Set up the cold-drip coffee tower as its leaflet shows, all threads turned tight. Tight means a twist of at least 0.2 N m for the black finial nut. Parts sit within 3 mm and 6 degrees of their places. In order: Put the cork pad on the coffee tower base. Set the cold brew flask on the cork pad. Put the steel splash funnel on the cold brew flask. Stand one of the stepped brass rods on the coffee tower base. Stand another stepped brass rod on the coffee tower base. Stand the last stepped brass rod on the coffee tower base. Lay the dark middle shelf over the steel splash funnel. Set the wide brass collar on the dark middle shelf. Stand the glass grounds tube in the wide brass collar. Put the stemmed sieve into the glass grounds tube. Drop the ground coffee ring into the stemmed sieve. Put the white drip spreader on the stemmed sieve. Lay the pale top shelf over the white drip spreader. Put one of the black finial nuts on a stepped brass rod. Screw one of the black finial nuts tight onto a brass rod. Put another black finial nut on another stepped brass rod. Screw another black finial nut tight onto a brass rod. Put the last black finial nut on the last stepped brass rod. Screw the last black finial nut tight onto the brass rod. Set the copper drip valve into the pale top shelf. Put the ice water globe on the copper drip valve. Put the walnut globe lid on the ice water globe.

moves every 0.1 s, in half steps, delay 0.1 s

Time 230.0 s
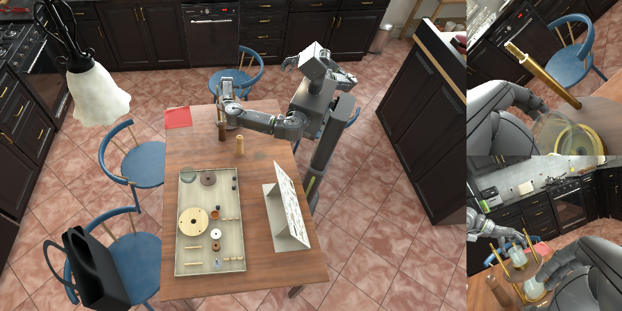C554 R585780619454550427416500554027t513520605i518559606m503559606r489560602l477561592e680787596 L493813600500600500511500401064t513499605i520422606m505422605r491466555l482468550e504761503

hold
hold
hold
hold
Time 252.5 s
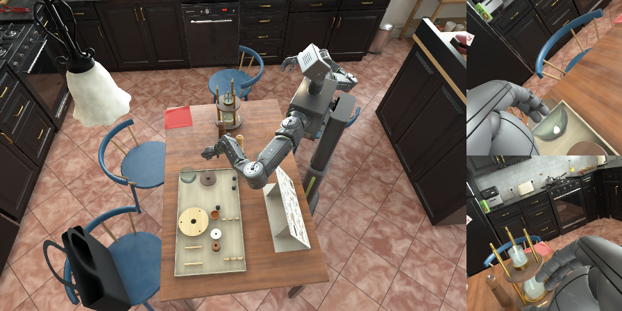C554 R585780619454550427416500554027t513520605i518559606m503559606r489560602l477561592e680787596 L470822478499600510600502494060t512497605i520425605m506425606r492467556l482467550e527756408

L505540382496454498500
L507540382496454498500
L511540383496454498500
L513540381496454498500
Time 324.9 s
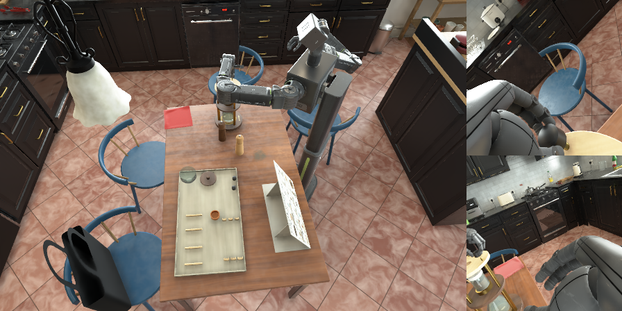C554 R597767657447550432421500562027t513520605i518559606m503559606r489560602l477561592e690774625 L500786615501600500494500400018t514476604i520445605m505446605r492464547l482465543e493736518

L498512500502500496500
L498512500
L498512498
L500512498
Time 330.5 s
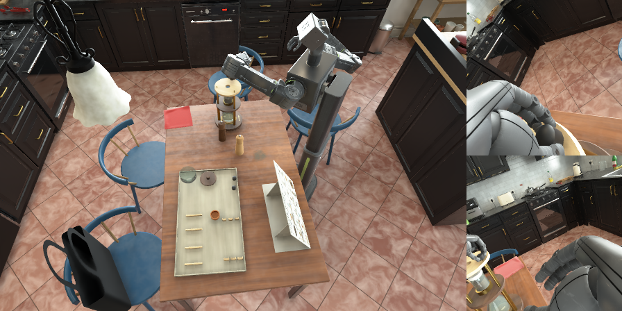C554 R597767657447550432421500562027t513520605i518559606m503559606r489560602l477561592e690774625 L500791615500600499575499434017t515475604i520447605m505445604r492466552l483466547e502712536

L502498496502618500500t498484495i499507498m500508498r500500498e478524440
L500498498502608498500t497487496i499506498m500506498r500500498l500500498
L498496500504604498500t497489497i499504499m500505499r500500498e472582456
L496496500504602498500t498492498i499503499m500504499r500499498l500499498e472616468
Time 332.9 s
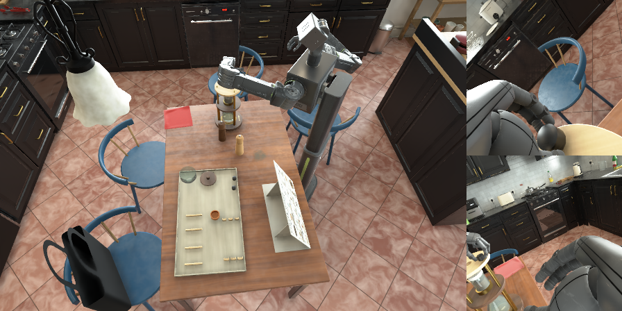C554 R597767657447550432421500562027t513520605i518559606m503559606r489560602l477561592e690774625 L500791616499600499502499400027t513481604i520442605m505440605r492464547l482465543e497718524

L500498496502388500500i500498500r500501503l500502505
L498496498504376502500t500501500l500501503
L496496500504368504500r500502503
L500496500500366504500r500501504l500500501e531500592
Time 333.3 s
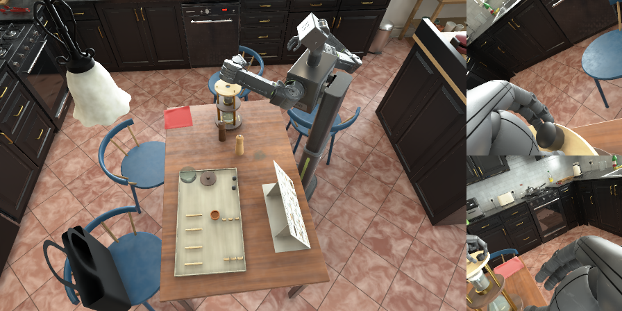C554 R597767657447550432421500562027t513520605i518559606m503559606r489560602l477561592e690774625 L500791615501600499563499423029t513481604i520440605m505440605r492465550l482466546e499714529

L500496500498366504500l500500502e543496604
L502498498498366502500r500499503e563478614
L502498496498370502500r500500502e577474616
L504496496498402502500l500500501
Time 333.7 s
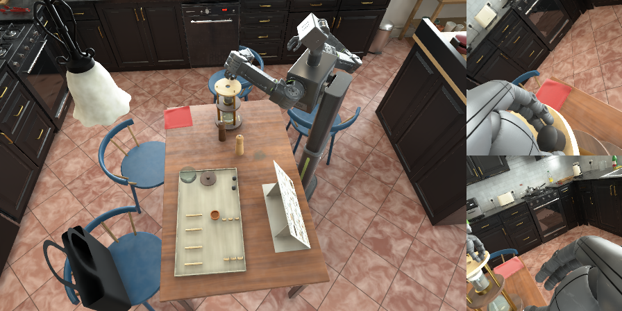C554 R597767657447550432421500562027t513520605i518559606m503559606r489560602l477561592e690774625 L500791615501600500600499492029t513482604i520440605m505440605r492466554l481466548e506713545

L504496496498444502500l501501502e538492550
Ll501501502
hold
hold
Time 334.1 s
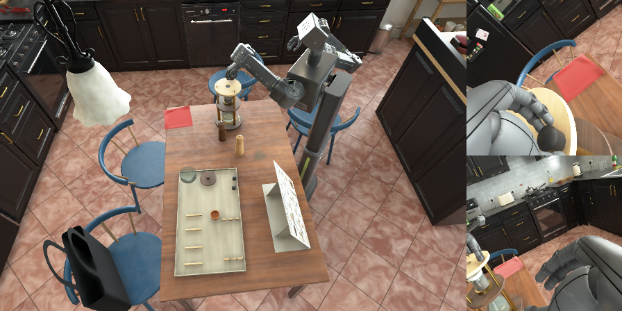C554 R597767657447550432421500562027t513520605i518559606m503559606r489560602l477561592e690774625 L500791615500600500597500525029t513482604i520440605m505440605r492466555l482467550e514710555

L502498498500502500500t500498500m500502500
L502498498t500495500i500503501m500505500
L502500498500508500500m500505500
L500500496500520500500t500496500i500504500m500504500
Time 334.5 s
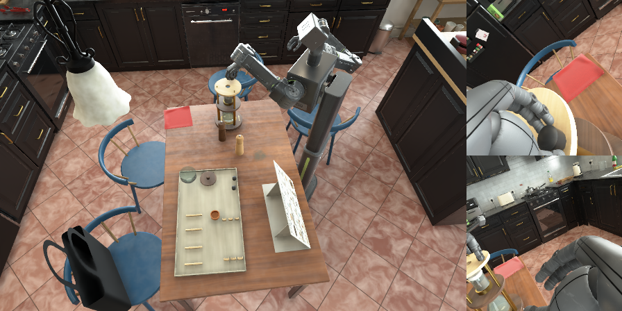C554 R597767657447550432421500562027t513520605i518559606m503559606r489560602l477561592e690774625 L500791615500600500597500525025t513479604i520441605m505443605r492466555l482467550e514710555

L500500496500556500500t500496499m500502499
L500498496500594500500t501488496i499506498m500506497r500500498l500500499
L502498496500622498500t501484495i499507498m500507497l501500498e437514402
L502498494502634498500t501483494i499508497m500508497r500500497
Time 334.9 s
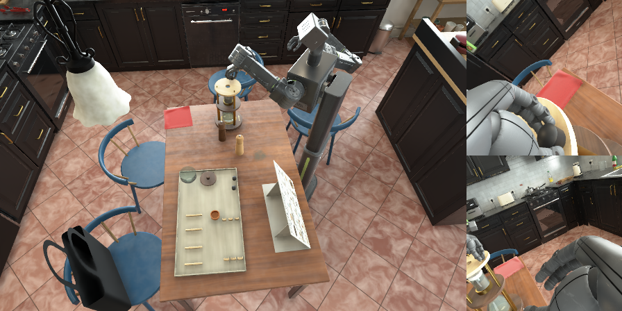C554 R598767657447550432421500562027t513520605i518559606m503559606r489560602l477561592e690774625 L500791616500600499599500487019t514476604i520444605m505445605r492466554l482467549e511708550

L500498494502636500500t501481494i499510497m500509497l501500498
L500498496502634500500t501478492i499511497m499510496r500500498l500500498
L502498496502624500500t501476491i498512497m499511496r500500498l500500498e478504432
L502498496502612498500t501478492i498511497m500510496r500500498l500500498
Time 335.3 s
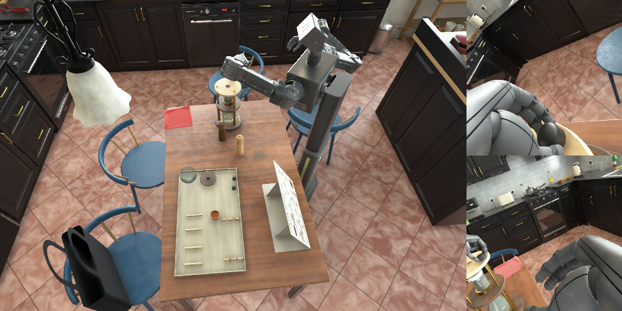C554 R597767657447550432421500562027t513520605i518559606m503559606r489560602l477561592e690774625 L500791615500600498560499420018t514475604i520444605m505446605r492467552l483467547e501712532

L500498496502602498500t500481493m500509497r500500498
L498498500502594500500t500484494i499509497m500508497r500500498l500499498
L496498500504592500500t499486495i499507498m500506497r500499498
L498498498502596498500t499488496m501505498
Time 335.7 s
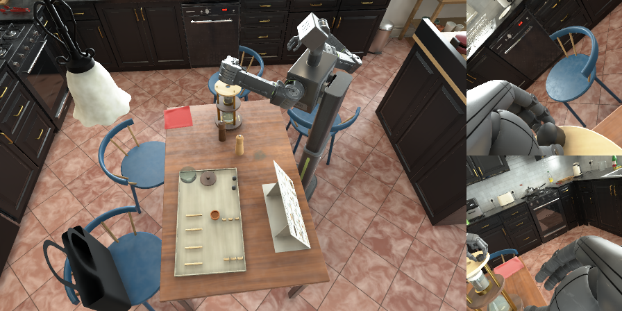C554 R598767657446550432421500562027t513520605i518559606m503559606r489560602l477561592e690774625 L500791615499600498503498400018t514475604i520444605m504446605r492467549l482467545e498714526

L498498496502610496500t499489496r500499499l500499499e482612504
L500498496502624496500t499488496
L502498498502634496500t499486496i499508498m500506498r499499499
L504496498502624496500t500483494i499509497m500507497l500499499
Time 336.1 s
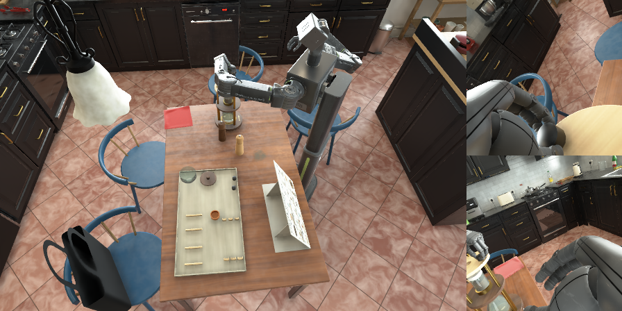C554 R597767657447550432421500562027t513520605i518559606m503559606r489560602l477561592e690774625 L499791615499600499440498420018t513476604i520444605m505446605r492466548l482466543e495732525

L506496498502582498500e518524574
L504496498502540498500t500482494i499510497m500509497r500499499
L504496496500512500500
L502496494t501481494
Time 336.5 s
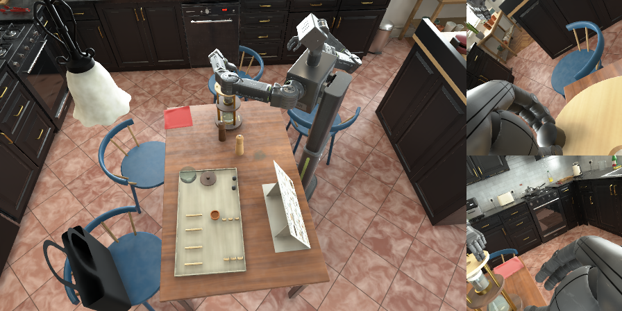C554 R597767658447550432421500562027t513520605i518559606m503559606r489560602l477561592e690774625 L500791616500600501411501455018t513475604i520444605m506446605r491465547l482465543e498739536

Lt501482494
Lt501484495i499509498
L502498498500496500500t501489497i499506499m499506498
L502498496500482500500t500497500i500501500m500501500
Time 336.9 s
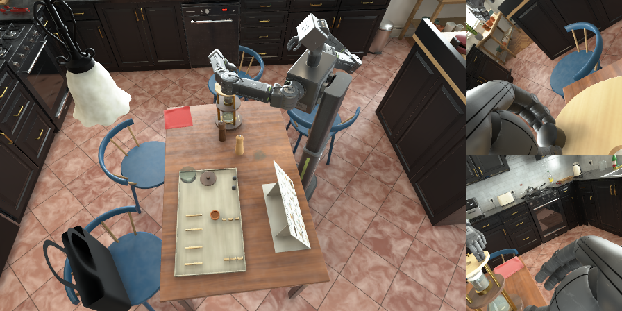C554 R597767657447550432421500562027t513520605i518559606m503559606r489560602l477561592e690774625 L500791615500600500411501455018t512475604i521444605m506445605r491464547l482465543e498738537

L500498496500458502500t500501500i500499500m500499500
L500498496500422502500t500501500i500498500m500498500
L500498496500394500500t501501500i500498500m500498500e484452424
L502498496500376500500t501502500i500497500m500497500
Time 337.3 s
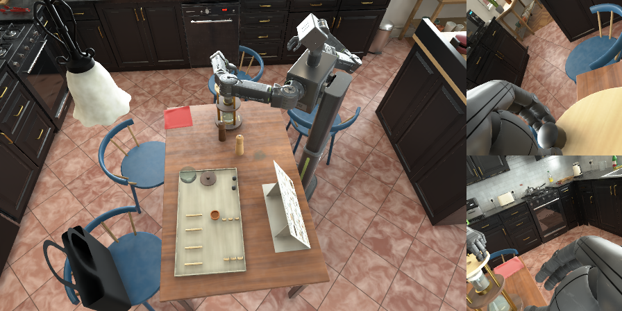C554 R597767657447550432421500562027t513520605i518559606m503559606r489560602l477561592e690774625 L500791615499600499428499430021t511477604i521442605m505444605r491464547l482465543e496737531

L504498496502376500500t501503500i500497500m500497500
L506498498504390498500e524372502
L504496498504408498500t500503500m500498500r500501502l500501501
L502496496502418500500i499501500r500502505l500502504e550380550
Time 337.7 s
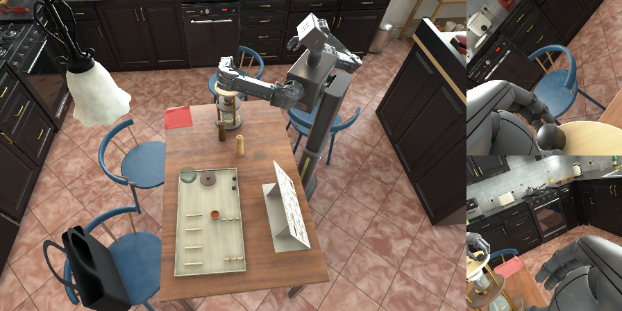C554 R597767657447550432421500562027t513520605i518559606m503559606r489560602l477561592e690774625 L500791616499600499491499400027t512480604i521439605m505441605r491464547l482465543e496721524

L502498492500412500500e530442532
L502498494500400500500i499500500m500499500e500510512
L498498498502386502500r500500502
L494496500504376502500r500500502l501500501
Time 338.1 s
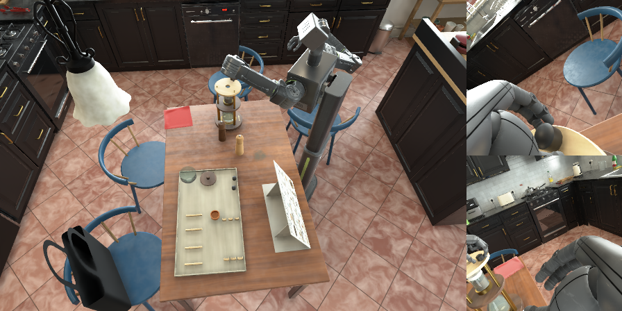C554 R598767657446550432421500562027t513520605i518559606m503559606r489560602l477561592e690774625 L501792615501600498543498410029t512481604i520440605m506440605r492466552l481467546e501708529

L496496500502370504500
L502496500500366504500r500500502l500500501e535508594
L504498498498364502500r500500502l500500501e551498606
L504498498498364502500l500500501e569488614
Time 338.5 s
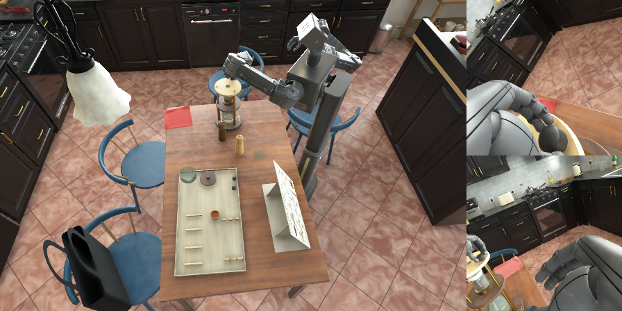C554 R597767657447550432421500562027t513520605i518559606m503559606r489560602l477561592e690774625 L499791615501600500594499466030t512481604i519439605m506439605r492466554l482467547e503712539

L502498496498386502500l500500501
L502496496498428502500l500500501e540500558
Ll500500501
hold
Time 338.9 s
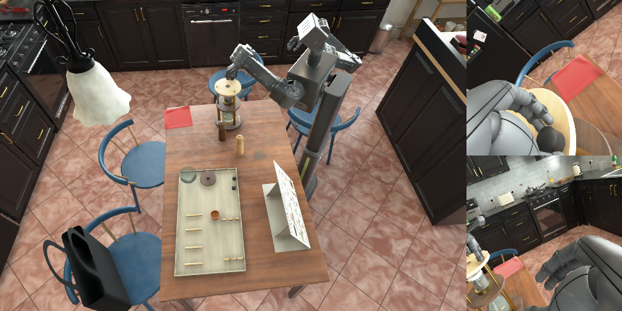C554 R598767657447550432421500562027t513520605i518559606m503559606r489560602l477561592e690774625 L500791616500600500597500526030t512482604i519439605m506439605r492466555l482467549e513711554

hold
Ll501500501
Lt501495500i500505500m500505500
hold
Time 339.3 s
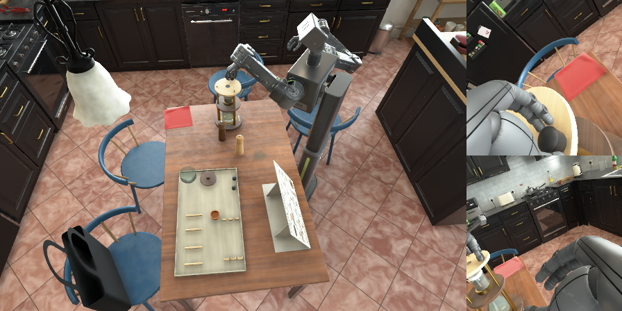C554 R597767657447550432421500562027t513520605i518559606m503559606r489560602l477561592e690774625 L500791615500600500596500527030t512482604i519439605m506439605r492466555l482467550e514711555

L502500496500504500500m500505500
L502500496500510500500t500497499i500501499m500501499e504490498
L500498496502532500500t501486496i500505498m499505497r500500498l500500499e500478486
L500498496502572500500t501483495i499507498m499507497l500500498
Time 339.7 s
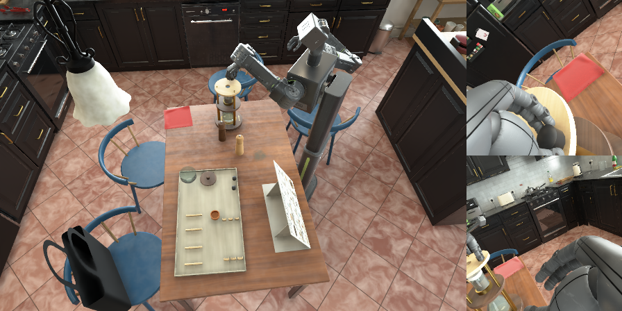C554 R597767657447550432421500562027t513520605i518559606m503559606r489560602l477561592e690774625 L500791615500600499597500523021t513478604i520444605m505444605r492466555l482467550e514710555

L502498496500608500500t502481494i499508498m500508497r500500497e452494422
L504498494500630500500t501478492i499511497m500511496l500500498e425528390
L502498494500636500500t501477490i499512496m500512495r500500498l501500498
L500498494502638500500t501474488i498515495m499515494r500500498
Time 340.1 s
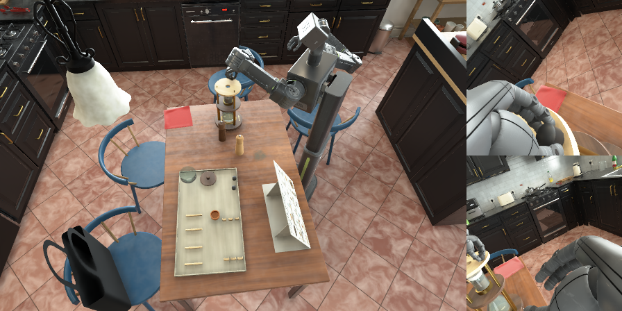C554 R598767657446550432421500562027t513520605i518559606m503559606r489560602l477561592e690774625 L500791615500600499593499462017t514475604i520445605m505445604r492466552l482467548e507709545

L500498496502634500500t501474489i498514496r500500498l500500498
L502498496502624498500t500477491i498513496m500513495r500500498l500500498e472524426
L500498496502614498500t500480492i498510497m501511496r500500498
L498498498502606498500t499484495i499508498m501508498r500500498l500499498e478550458
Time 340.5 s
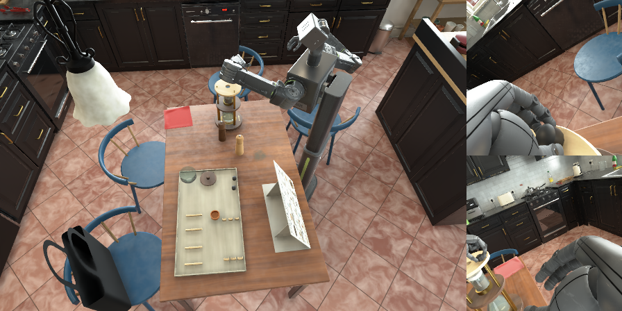C554 R597767657446550432421500562027t513520605i518559606m503559606r489560602l477561592e690774625 L500791615500600498539498408017t514475604i520446605m504445604r492467550l482467545e499713528

L498498500504602500500t498488496i499505498m500506498r500499498e472592462
L496498500504602500500t498491497i499504499m500505499
L496500496502612498500t498493498i499503499m500503499l500499499
L498498496502624496500r500499499
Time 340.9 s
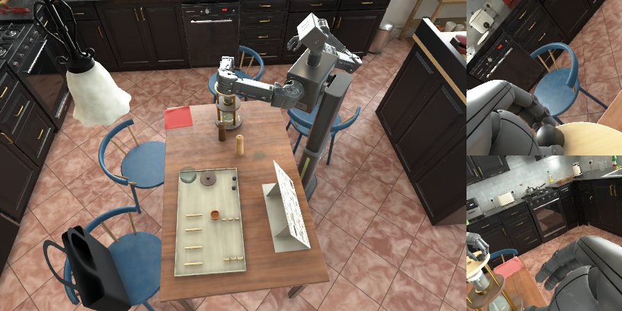C554 R597767657447550432421500562027t513520605i518559606m503559606r489560602l477561592e690774625 L500791615498600498479498402018t513476604i520445605m505445605r492466548l482466544e495725522

L502500496502634496500t498489497i499505499m500506498e512574572
L504500498502630496500t499485495i499507498m500507497e523540598
L506498498502594496500t499484495m500508497r499499500
Lt499484495i499507498
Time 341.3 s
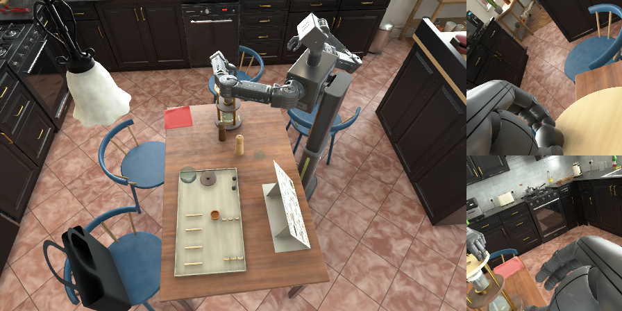C554 R597767657446550432421500562027t513520605i518559606m503559606r489560602l477561592e690774625 L500792615499600500417499444018t513476604i519446605m505445605r492465547l482465543e496739531

hold
L500498496500504500500i499507498
hold
hold
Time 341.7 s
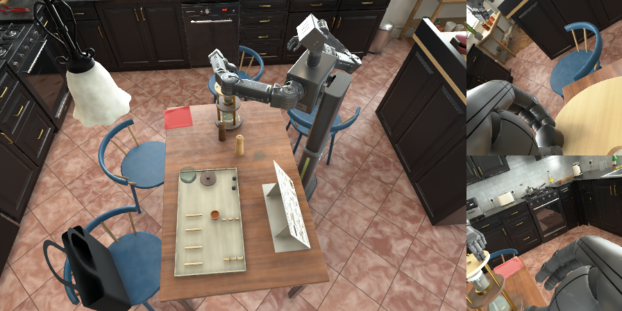C554 R597767657447550432421500562027t513520605i518559606m503559606r489560602l477561592e690775625 L500791615500600500410500455018t512476604i519446605m505445605r491464547l482465543e498740536

L502498498500484500500t500488497i500505499m500506498
L502498498500464500500t500496499i500502499m500502499
L500498496500428502500t500501500i500499500m500499500
L500498494500398502500t501501500i499498500m500499500e482460424
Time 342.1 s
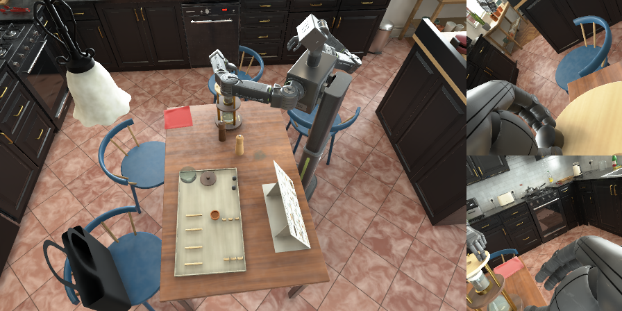C554 R597767657447550432421500562027t513520605i518559606m503559606r489560602l477561592e690775625 L500791616500600500417500444019t512476604i520446605m505444605r491464547l482465543e497739535

L500498494502380500500t501502500i499497500m500498500
L502498496502374498500t501502500i500497500m500498500e502402454
L504498498504384498500t501502500i500497500m500498500
L504496496504398498500t500502500m500498500
